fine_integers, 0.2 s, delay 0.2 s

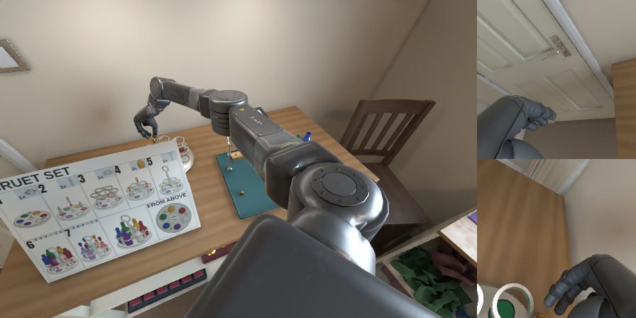R 682 -333 111, 0 0 -100, 82 57 0, 10, tips 15 35 125, 23 60 126, 6 60 126, -10 40 66, -21 39 60. L 567 210 458, 0 0 -100, -100 0 0, 96, tips 15 12 123, 21 -106 124, 4 -106 125, -13 -107 122, -28 -104 102. Base. Head -54 46. Camera 54 -66 603, 38 -56 -73, -81 -59 2
68165,-33322,11086,-14600,-27787,25,1015,1481,3473,12486,2345,6020,12566,589,5956,12573,-996,4034,6610,-2144,3878,5965,56684,21046,45809,22189,-22192,-47,9600,1509,1201,12308,2108,-10565,12424,399,-10618,12530,-1252,-10691,12154,-2812,-10437,10222,0,0,0,-9433,8065

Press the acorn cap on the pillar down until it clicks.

68122,-33331,10524,-14597,-27789,28,0,1485,4240,12397,2352,5129,12481,592,5247,12485,-999,4036,6571,-2120,3880,5968,56656,21018,45825,22198,-22206,-37,9600,1509,1201,12308,2108,-10565,12424,399,-10618,12530,-1252,-10691,12154,-2812,-10437,10222,4,12,2,-9433,8065
